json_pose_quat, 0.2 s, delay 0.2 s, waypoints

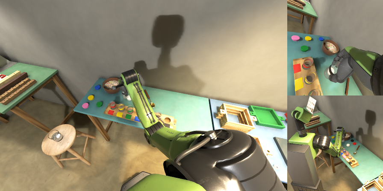R 609 -179 169, 1 0 -100, 100 -9 1, 33, tips 15 19 125, 23 66 125, 6 67 126, -10 42 56. Base. Head -30 49. Camera 118 -39 702, 57 -33 -75, -50 -87 0
{"arm": {"position": [0.609, -0.179, 0.169], "rotation": [0.002, 0.737, 0.676, 0.005], "gripper": 0.033, "thumb": [0.015, 0.019, 0.125], "index": [0.023, 0.066, 0.125], "middle": [0.006, 0.067, 0.126], "ring": [-0.010, 0.042, 0.056]}, "base": [0.000, 0.000, 0.000], "head": [-0.525, 0.855]}

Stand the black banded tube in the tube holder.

{"arm": {"position": [0.519, -0.245, 0.169], "rotation": [-0.002, 0.823, 0.568, 0.002], "gripper": 0.019, "thumb": [0.016, 0.039, 0.120], "index": [0.023, 0.057, 0.123], "middle": [0.006, 0.057, 0.122]}, "head": [-0.512, 0.857]}
